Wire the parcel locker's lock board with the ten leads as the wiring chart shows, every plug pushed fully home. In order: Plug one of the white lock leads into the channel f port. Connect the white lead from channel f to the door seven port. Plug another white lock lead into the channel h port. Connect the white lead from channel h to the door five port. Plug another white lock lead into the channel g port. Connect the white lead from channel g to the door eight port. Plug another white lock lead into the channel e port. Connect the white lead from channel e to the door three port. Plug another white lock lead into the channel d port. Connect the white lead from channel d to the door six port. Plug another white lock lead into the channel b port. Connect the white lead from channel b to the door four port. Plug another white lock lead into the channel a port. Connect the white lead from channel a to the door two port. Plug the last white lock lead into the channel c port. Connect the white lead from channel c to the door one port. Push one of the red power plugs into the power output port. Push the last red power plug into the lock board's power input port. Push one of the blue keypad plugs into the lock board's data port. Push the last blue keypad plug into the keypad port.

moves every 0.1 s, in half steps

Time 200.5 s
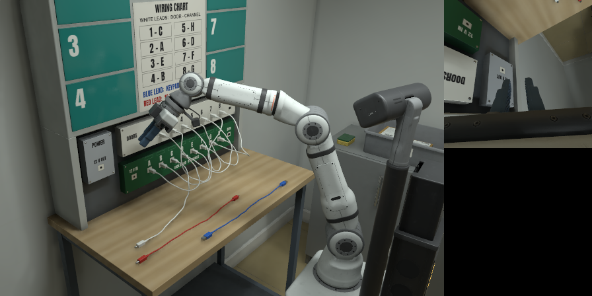C524 R440621532435573480530500405022e566603529

R493590439501460498500
R498596438499460497500
R502600439499460497500
R507602443501466498500
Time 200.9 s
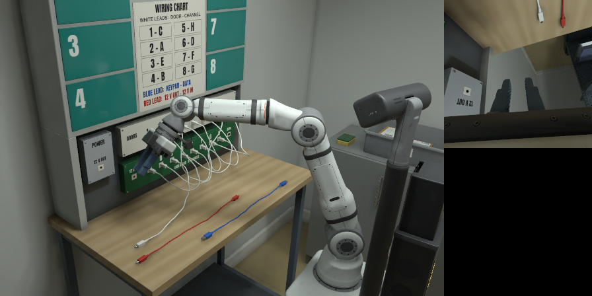C524 R439642518445574461558500418022e562605529

R513604449500472500500
R517606455500480500500
R515610463500486500500
R512606464501488498500
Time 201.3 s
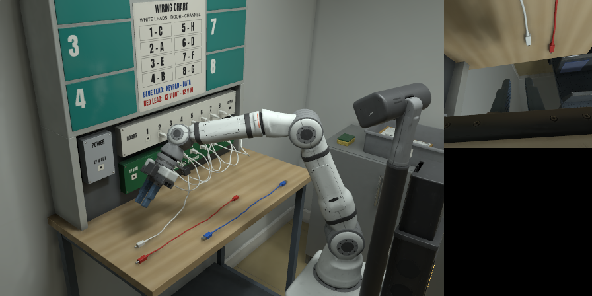C524 R442664509452574453570500428022e561605528

R508598463501490498500
R505578468500492500500
R503554478500494500500
R503528491500496500500
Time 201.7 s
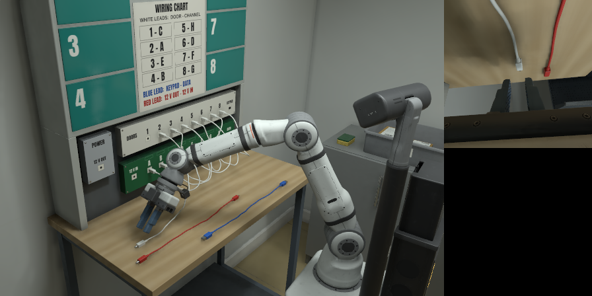C524 R443679503455574451574500432022e557607526

R501510496
hold
hold
hold
R496516494500498500500
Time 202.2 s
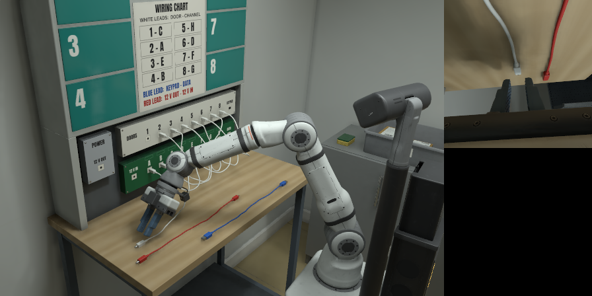C524 R443682502455575450574500433022e556607526

R493532489
R492540491
R496532494
R499518497
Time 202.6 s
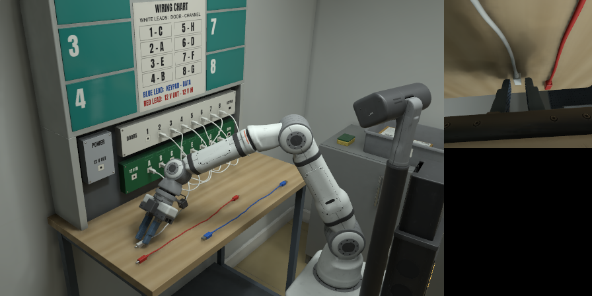C524 R442687501456575450575500434022e553609526

hold
hold
R499500502500500500478
R499500502
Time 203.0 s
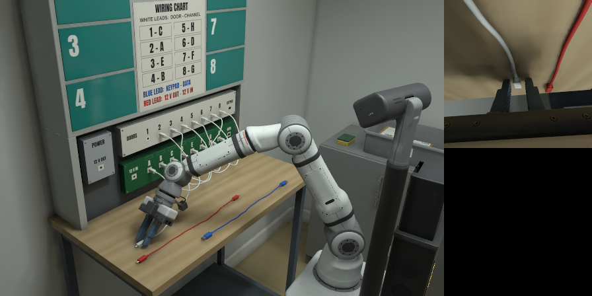C524 R442689500456575450575500434022e553609526

hold
hold
hold
hold
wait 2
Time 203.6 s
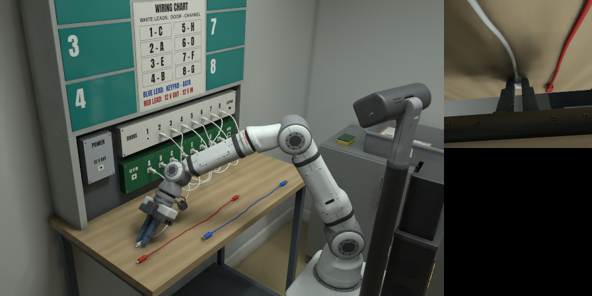C524 R442689501456575450575500434011e552609526

R500474500500502500500
R502448501500504500500
R509416505499516502500
R516404510500528500500
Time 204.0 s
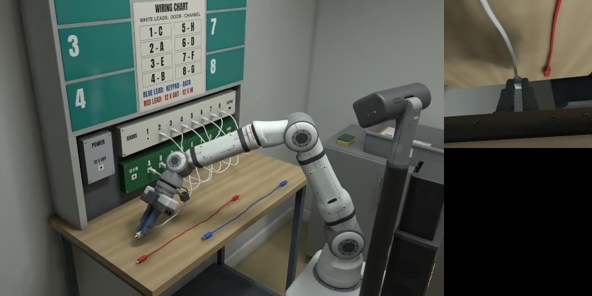C524 R442678501452574453570500429011e557607526

R522400516500538500500
R524408523500540500500
R528420531500540500500
R530428536500540500500
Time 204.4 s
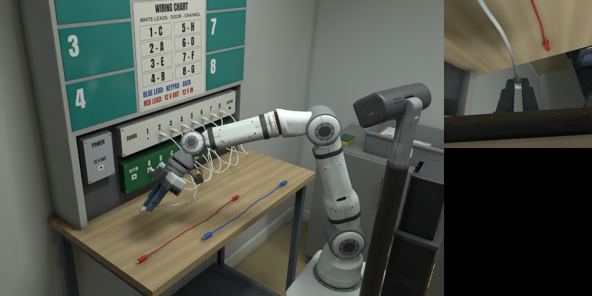C524 R448660506441574468548500412011e571601524

R530436542500542500500
R529444546500542500500
R529452550501540498500
R530458555501540498500
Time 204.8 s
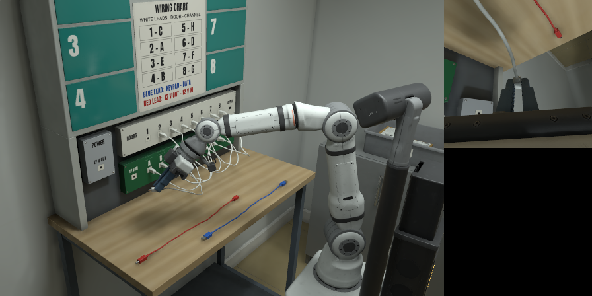C524 R453650515435575483525500403011e583598524

R529462558500542500500
R528464560500542500500
R526468562500542500500
R522470565501540498500
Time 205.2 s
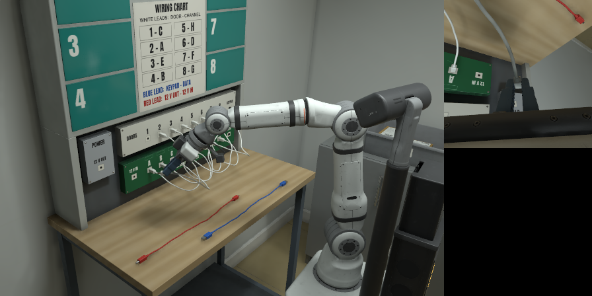C524 R459642528434575505492500400011e590597524

R519472568501540498500
R512474570500542500500
R503480571500542500500
R494482574500542500500
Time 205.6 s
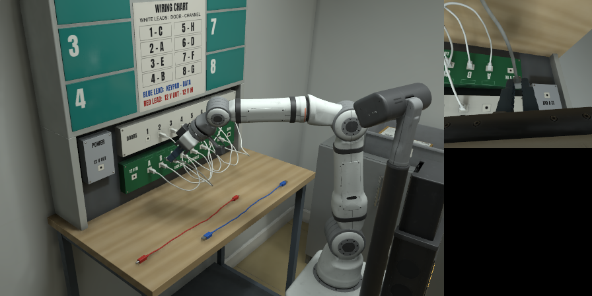C524 R461638541437575521468499405011e590597524

R482484578501540498500
R470486581500540500500
R455492582502538501500
R445496581502534501500
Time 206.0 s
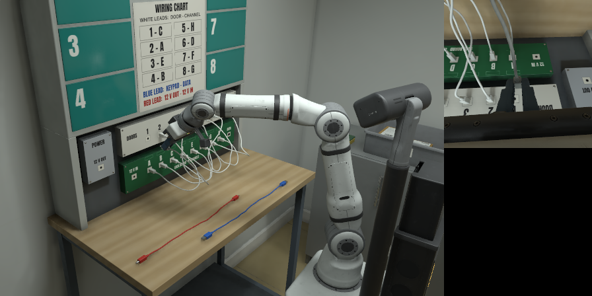C524 R454635559447575539441500419011e579599526

R447498562502520501500
R458498543500508500500
R478496520
hold
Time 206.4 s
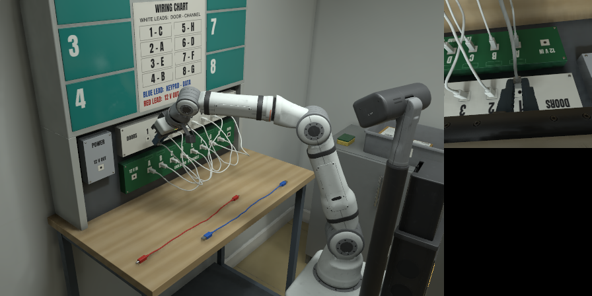C524 R446635566450576542436500423011e567603529

hold
R500500500
hold
R494498504502500501500
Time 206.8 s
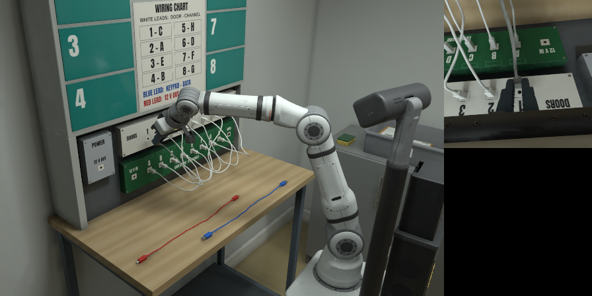C524 R446635566449575542436500423011e567603529

R485494514
R477496518504502501500
R477498518
R483498513
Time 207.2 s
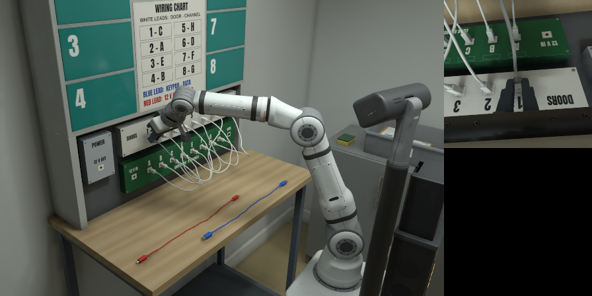C524 R443634569450575544435501424011e563605530

R485500512
R482500515
R482502517
R479502518
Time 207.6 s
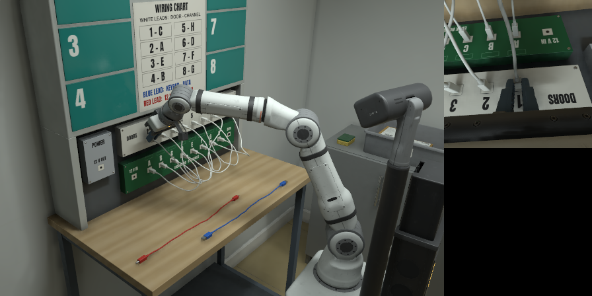C524 R441634571450575543435501424011e560606531

hold
hold
R491502508
R494502504502498505511
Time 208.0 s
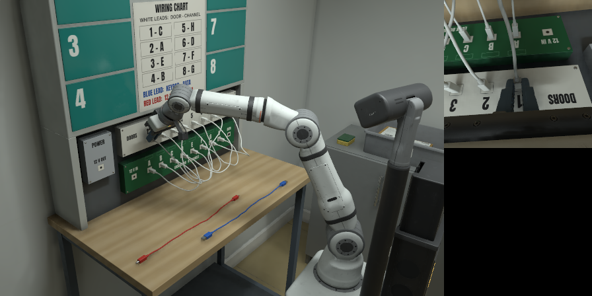C524 R441634571451576543435501424011e559606531

R495502502
hold
hold
R503494497
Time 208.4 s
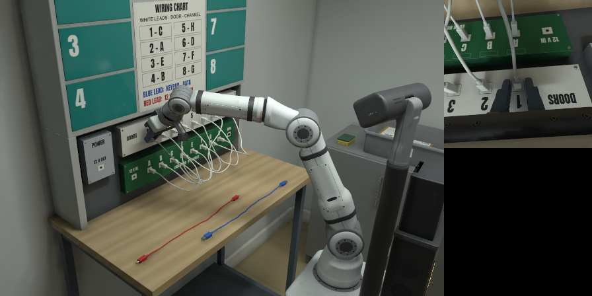C524 R440634571449574543436500423022e560606531

R511478491
R522458480500498500500
R534438461500486500500
R541432446500472500500
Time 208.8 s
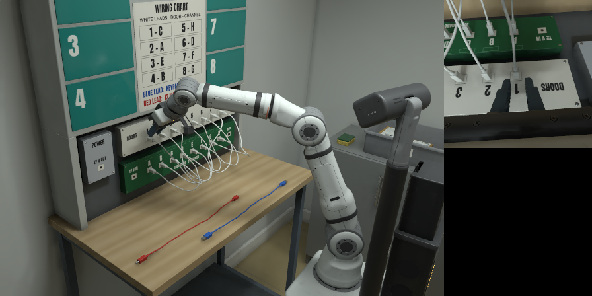C524 R444627567448574541439501421022e564604529

R543440436501464503500
R540458433501460503500
R533482429500460500500
R530496424500460500500
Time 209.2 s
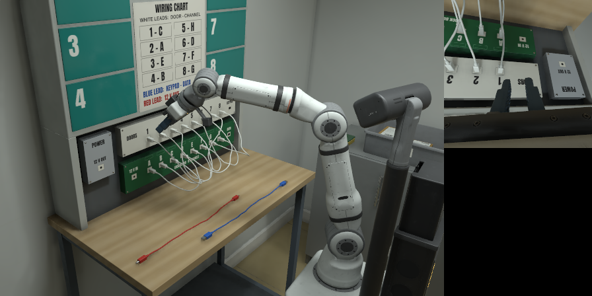C524 R453618552437573524465501406022e577599527

R525514420499460502500
R522526417499458502500
R518538417499460502500
R512546415499460502500
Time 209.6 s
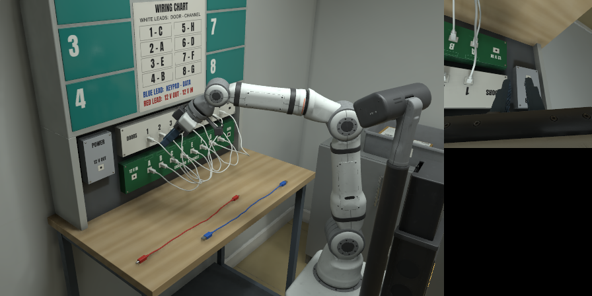C524 R457624535431572506492500400022e588597525

R508556414499460502500
R505562417499458502500
R498570419499458502500
R492576423499460502500
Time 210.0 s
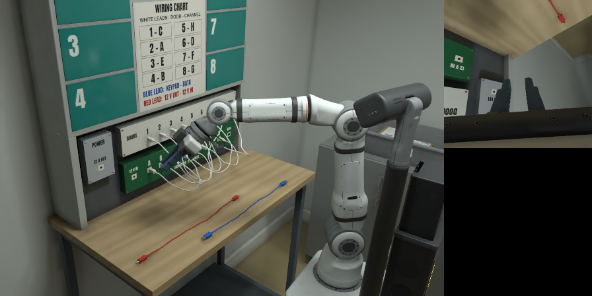C524 R458635520431571488517501401022e591597524

R488584424499460502500
R485586425499458502500
R483590431497458503500
R481594432497460501500
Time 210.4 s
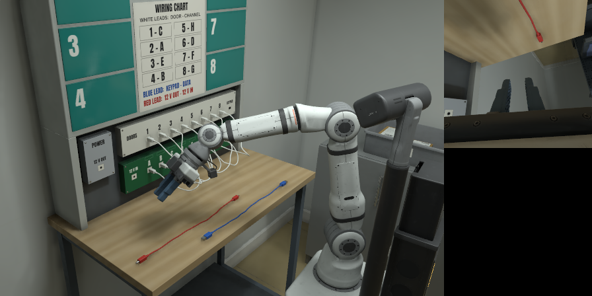C524 R455655504436569466547500412022e584598524

R478596433497460501500
R474594434499458502500
R473592438499460502500
R471584442499462502500
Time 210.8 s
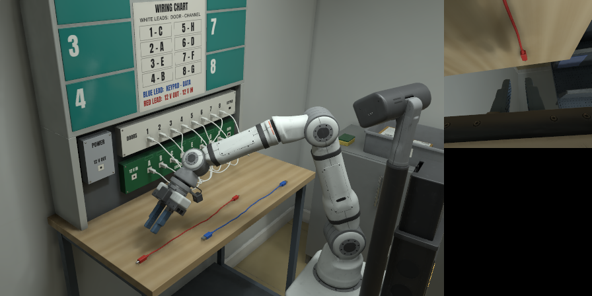C524 R450671492446569452567501426022e570602523

R478566452498470499500
R484546465498478499500
R494522481
hold
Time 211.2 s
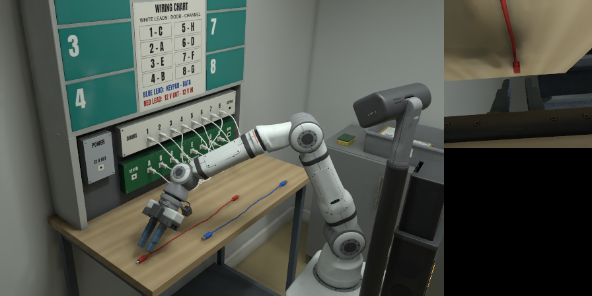C524 R447682484455568443578500438022e559606522

hold
hold
hold
R495516496500502500500
R492532491500504500500
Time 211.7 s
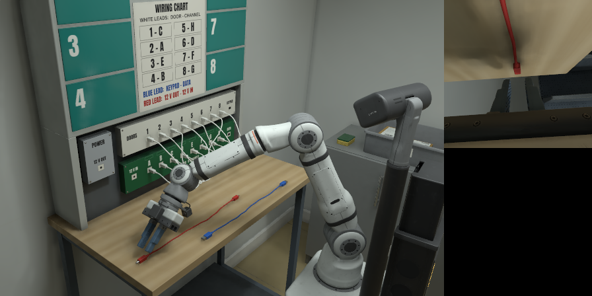C524 R446683484454568443578500437022e559606522

R492540491500504500500
R495532496
R498518499
hold
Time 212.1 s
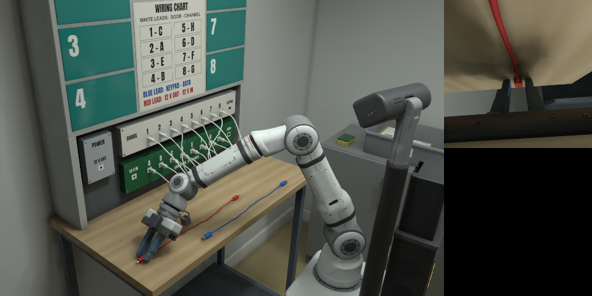C524 R445689483453568444577500436022e556608521

hold
R500498500500500500478
R500500500
hold
hold
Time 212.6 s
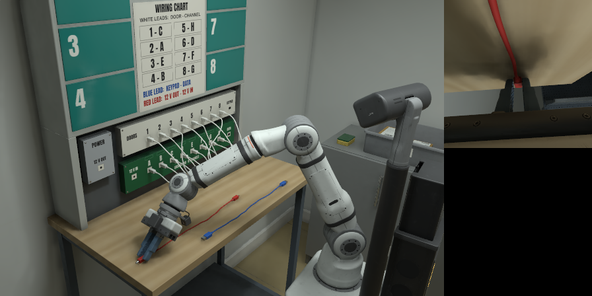C524 R445689483453568444577500436013e556608521

hold
hold
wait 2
R501474498500502500500
R500446500500506500500
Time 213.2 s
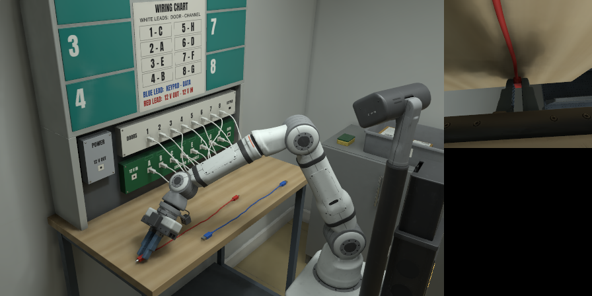C524 R445686483453568444576500435011e556607521

R502416501499518502500
R503404503500530500500
R502398505500538500500
R501404509499540502500
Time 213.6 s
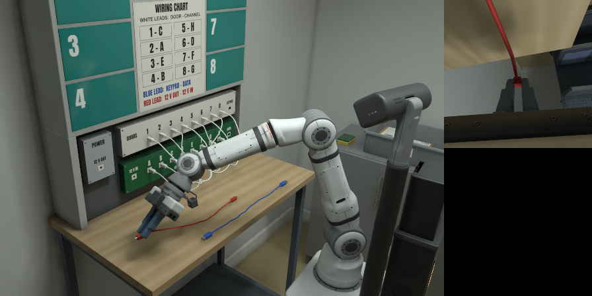C524 R446667484442568456561500421011e567603520

R501416511499540502500
R500422513500542500500
R497432516500542500500
R496442518500542500500
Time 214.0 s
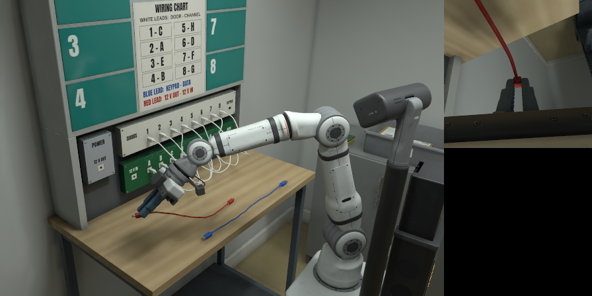C524 R446653487432568474536500407011e575600519

R492452523500542500500
R492460525500542500500
R488468530499542502500
R487474533499542502500
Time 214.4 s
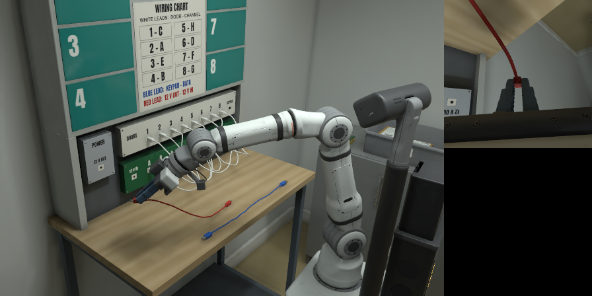C524 R444645492427568494508500400011e577600518

R485482539500542500500
R480488542500542500500
R474492544500542500500
R471494549500542500500
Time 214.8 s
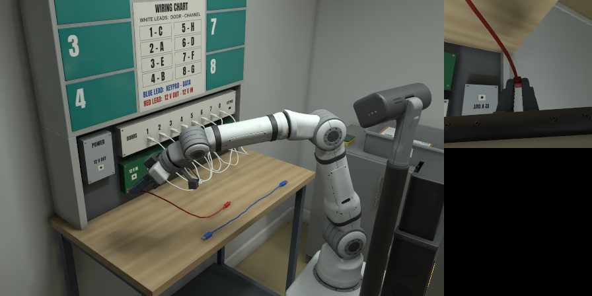C524 R440643500428568513483500401011e572601516

R464498557500542500500
R455500563500542500500
R448502567500542500500
R441504573500540500500
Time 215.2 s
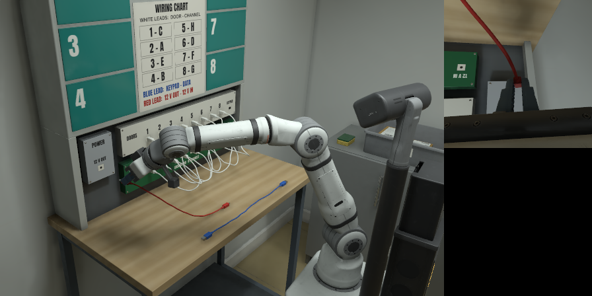C524 R430642513436569535452500412011e559606514

R436506577501538503500
R432506576501532503500
R441504560500520500500
R456500542500508500500
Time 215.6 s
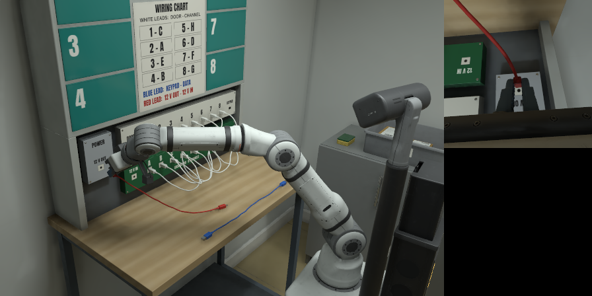C524 R417644527444569546436500423011e542617514

R478496522
hold
hold
hold
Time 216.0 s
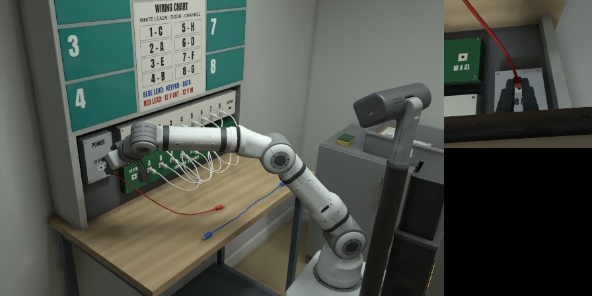C524 R415643529444568547436500423011e539619515

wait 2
R500500500
hold
R497500501
R489500509502502501500
